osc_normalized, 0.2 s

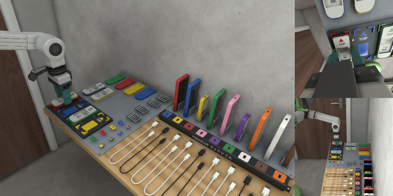R 670 316 29, 0 0 -100, 1 -100 0, 44. Base. Camera 364 -412 544, 61 54 -58, 67 -74 2

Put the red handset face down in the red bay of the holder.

[0.001, 0.001, -0.033, 0.000, 0.000, 0.000, 0.15, 0.000, 0.000, 0.000]
